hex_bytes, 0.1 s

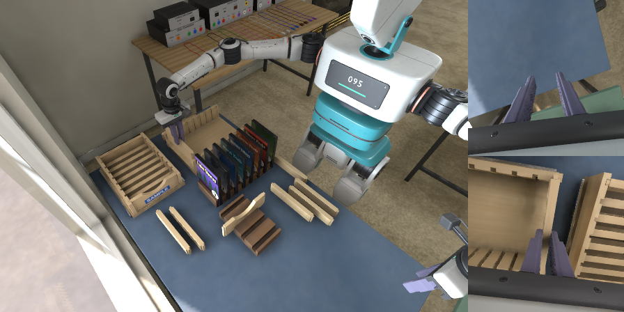R -237 810 769, -1 100 -1, -75 -1 -66, 13. L 432 684 180, -7 99 11, 87 0 50, 38. Base. Camera 1693, -1 77 64, 100 1 0

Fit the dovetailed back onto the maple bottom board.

8027FC866800800800FF0800800800800800800B3A800802803
